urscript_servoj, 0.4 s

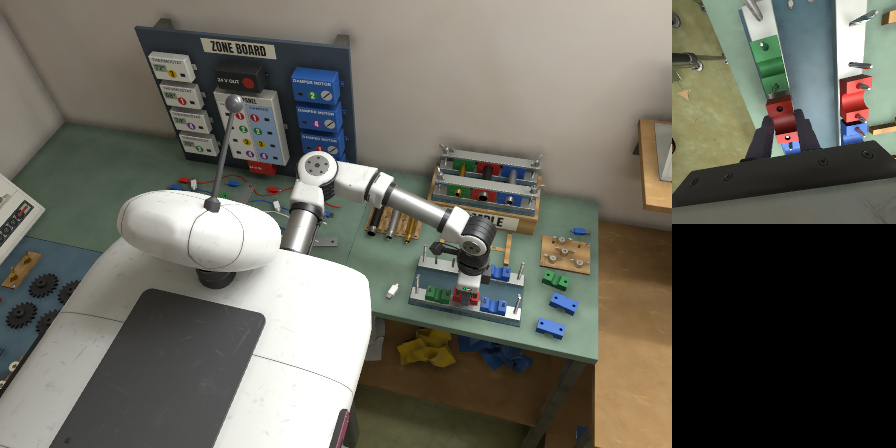R joints -8 102 97 112 81 79 -12, 555 -339 908, 0 0 -100, 100 0 0, 29. Torso joints 639. Base. Camera -185 -329 2034, 60 24 -76, 29 -95 -8
servoj([-0.1461, 1.7824, 1.6851, 1.9499, 1.4119, 1.3850, -0.2029])
rq_move(187)
set_torso([0.639])
set_base([0.000, 0.000, 0.0000])

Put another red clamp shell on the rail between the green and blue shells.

servoj([-0.1392, 1.7538, 1.7226, 1.9504, 1.4534, 1.3591, -0.2108])
rq_move(255)
